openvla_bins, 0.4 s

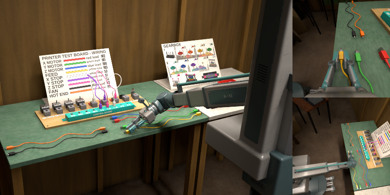R -78 153 1823, -76 61 -23, -52 -36 77, 13. Base. Camera 1691, 4 -92 -40

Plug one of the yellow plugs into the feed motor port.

115 106 112 158 136 88 1 128 128 128
